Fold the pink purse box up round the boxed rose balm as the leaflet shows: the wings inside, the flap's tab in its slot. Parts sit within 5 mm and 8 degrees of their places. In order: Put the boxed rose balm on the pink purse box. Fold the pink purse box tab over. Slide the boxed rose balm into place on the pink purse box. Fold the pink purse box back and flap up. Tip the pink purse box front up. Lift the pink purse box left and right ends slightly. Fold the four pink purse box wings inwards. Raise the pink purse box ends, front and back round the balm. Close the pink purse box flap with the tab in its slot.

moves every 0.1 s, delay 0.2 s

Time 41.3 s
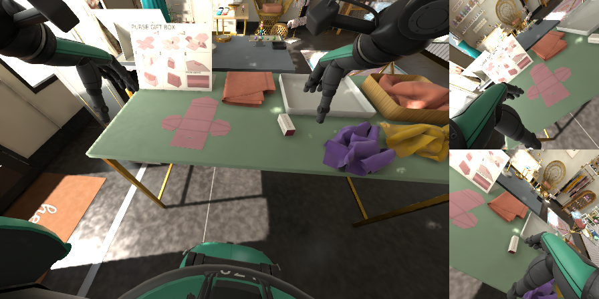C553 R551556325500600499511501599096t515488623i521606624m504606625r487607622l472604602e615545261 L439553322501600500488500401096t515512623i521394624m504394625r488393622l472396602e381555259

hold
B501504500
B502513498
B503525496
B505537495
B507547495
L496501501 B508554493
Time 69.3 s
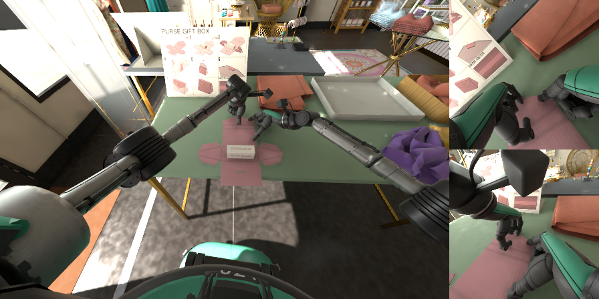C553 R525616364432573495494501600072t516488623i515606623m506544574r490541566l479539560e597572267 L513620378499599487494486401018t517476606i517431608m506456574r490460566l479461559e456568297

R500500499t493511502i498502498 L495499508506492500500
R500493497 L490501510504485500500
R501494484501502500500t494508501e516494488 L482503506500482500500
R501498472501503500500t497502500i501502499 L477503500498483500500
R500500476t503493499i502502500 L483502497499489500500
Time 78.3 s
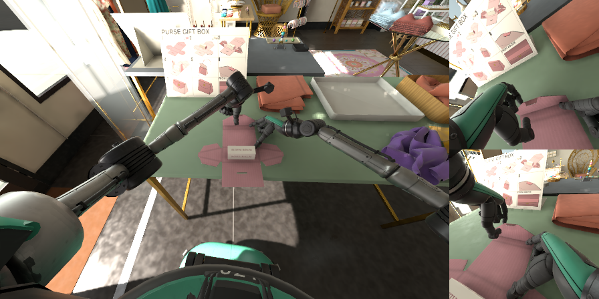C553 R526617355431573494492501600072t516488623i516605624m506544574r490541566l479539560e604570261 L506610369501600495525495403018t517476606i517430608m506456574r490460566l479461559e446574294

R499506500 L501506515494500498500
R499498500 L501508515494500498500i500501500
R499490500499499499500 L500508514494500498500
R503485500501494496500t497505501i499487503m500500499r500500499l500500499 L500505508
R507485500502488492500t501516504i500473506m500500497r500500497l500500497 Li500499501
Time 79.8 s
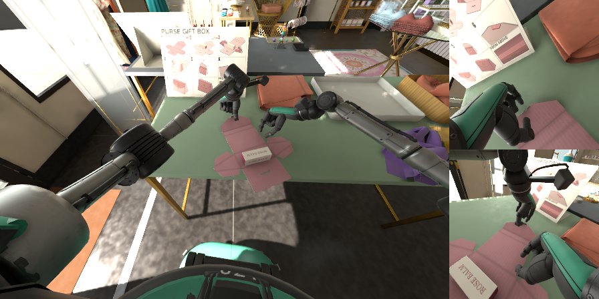C553 R535607349461590479445496584005t517533623i517563626m506544566r490541559l479540553e605563265 L507614377505598482525481405018t517476606i517431608m506456574r490460566l479461559e455567297

R500500500t500502485i500494482
Rt499502492i501492486
Rt499502497i500497493
Rt500501500i500500501
R494501503500502499500t501499505i499504507 L500496500
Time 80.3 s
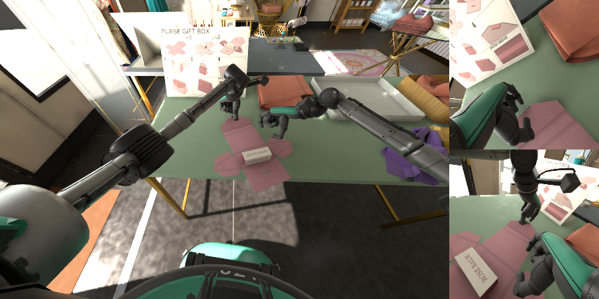C553 R536607348465591477440497580029t516516607i516578609m506544574r490540566l479539560e605563265 L507614377505598482525481405018t517476606i517431608m506456574r490460566l479461559e455567297

R486503507501505498500t502489514i498514515 L500490500
R482505509501507498500t499478515i499524513 L500487500
R482505509501508498500t499476510i501521507 L499488501
R485505508501509497500t499483503 L500492501500501499500
R487505507501508497500t500492500i501503500 L500495501500503497500
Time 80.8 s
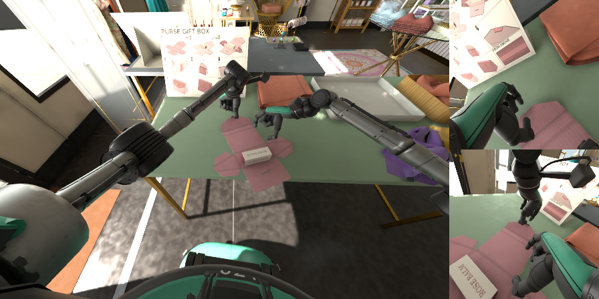C553 R532608351466592480445498584049t517505621i514594623m506544574r490540566l479539560e603563267 L507611377505598482525481405018t517476606i517431608m506456574r490460566l479461559e455566298

R490506505501508497500t499497499 L501498501500505495500
R492505504501508498500 L502499501499506493500
R495505502501506498500 L504499500499508492500
R498506500 L506498501500508491500
R500506499500501500500 L509499501500508491500
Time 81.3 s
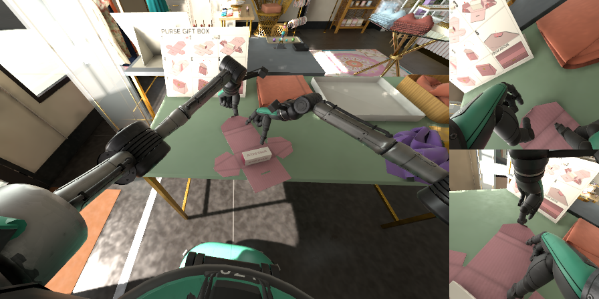C553 R525611354468594486458499591071t515488623i515604624m506544574r490540566l479539560e600564270 L507608378510598481517479404018t517476606i517431608m506456574r490460566l479461559e453566298

R500506500 L511500501499508491500
R500506500 L513500501499508492500
R500506500 L514500501500507492500
R500506500 L515500501500507491500
R500506499 L516500501499508491500
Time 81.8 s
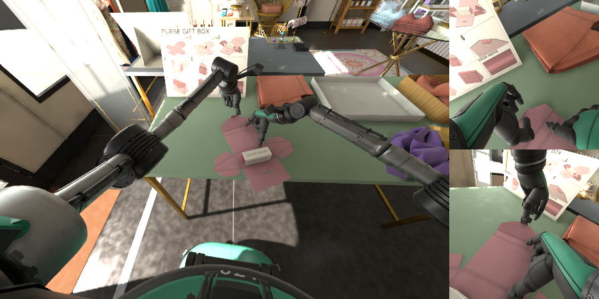C553 R525615354468594487461499592071t515488623i515604624m506544574r490540566l479539560e599565269 L513608378522595477499477403018t517476606i517431608m506456574r490460566l479461559e452567297

R500505499500503500500 L512499500500506494500
R500504498500506500500 L505499500
R500504497500508500500
R500504497501509500500t501502501i500502499e505499496
R499504496501509500500t502502501
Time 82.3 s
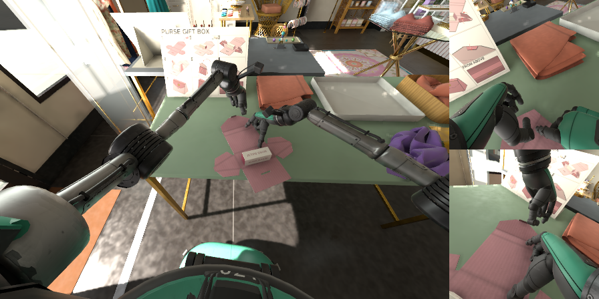C553 R525616355467594488465499594072t514487622i515604624m506544574r490540566l479539560e599566269 L520608379531592475487478403018t517476606i517431608m506456574r490460566l479461559e454567297

R499504496500509500500
R499504496500509500500t503503501i499504498 L500500500
R499504496501509500500
R499504496501509500500t504504501i499505498
R499504496500509500500i499505498
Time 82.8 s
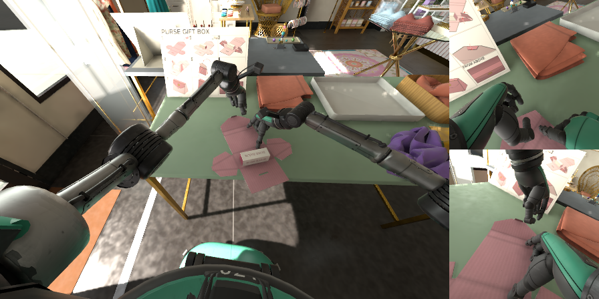C553 R525616354466594493478500598072t513486622i516603625m506544574r490540566l479539560e601566268 L519608379531592475487478403018t517476606i517431608m506456574r490460566l479461559e454567297

R499504496500510500500i499505498
R498504495501510500500t503504502
R499504495501509500500
R499504495501509500500t502504501i500501499
R498504495501510500500i501499501
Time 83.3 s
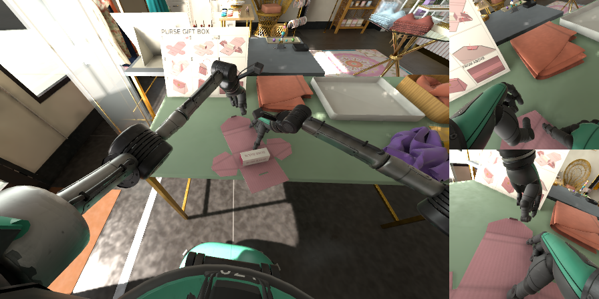C553 R525616352466594498496500600073t516487623i515607623m506544574r490540566l479539560e601568266 L519608379531592475487478403018t517476606i517431608m506456574r490460566l479461559e454567297

R498504495501509500500
R498504496501507500500
hold
Rt501503500
hold
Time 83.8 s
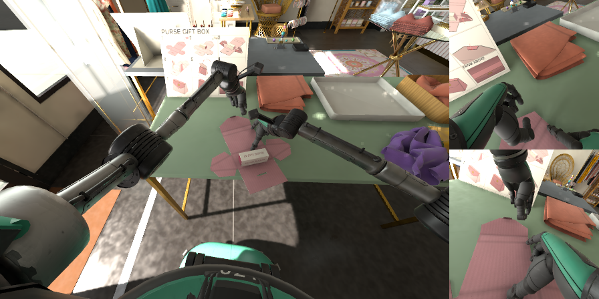C553 R525616351466594503509500600071t516489623i515606624m506544574r490540566l479539560e600570265 L519608379531592475487478403018t517476606i517431608m506456574r490460566l479461559e454567297

hold
Rt502503501
Rt501503501
R499504500
Rt500504501
hold
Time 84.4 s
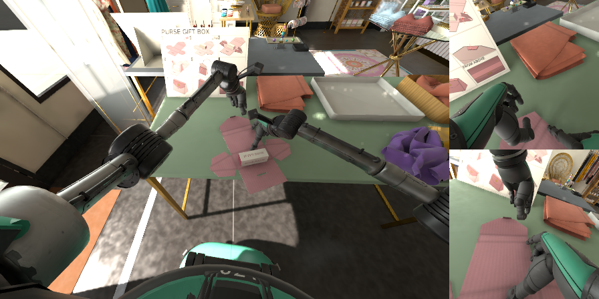C553 R524616351466594503511500599071t516489622i516606624m506544574r490540566l479539560e600570265 L519608379531592475487478403018t517476606i517431608m506456574r490460566l479461559e454567297

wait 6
Rt500503500
hold
hold
hold
hold
Rt500503501
hold
hold
hold
hold
hold
Rt499504501
hold
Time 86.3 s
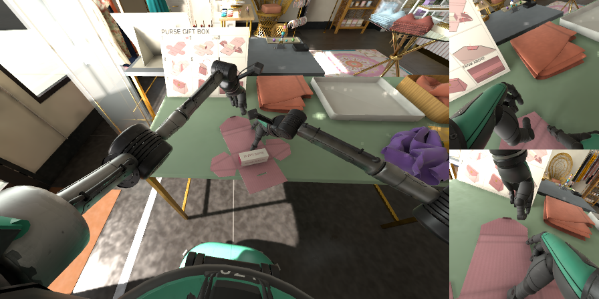C553 R524616351466594503511500599071t515489622i516606624m506544574r490540566l479539560e600570265 L519608379531592475487478403018t517476606i517431608m506456574r490460566l479461559e454567297

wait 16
R500502499506502499500 L480501490
R501499498509503499500 L460501479
R500500498507502499500 L453503474
R500502499504501499500 L458502475e457519483
L464503477
L469505479
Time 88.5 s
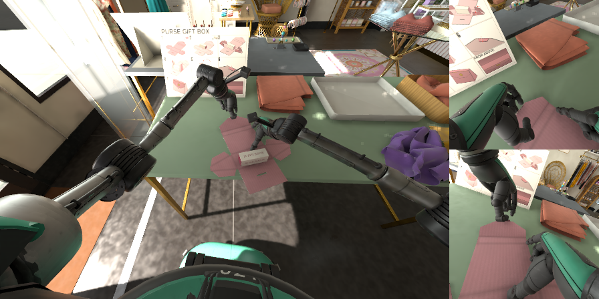C553 R525615350466594511513493599070t515489623i516606624m506544574r490540566l479539560e602571263 L507608372531592476487479403018t517476606i517431608m506456574r490460566l479461559e441576292

R500504501 L473508480
L476512481
L483517486
L490520492
L498519497
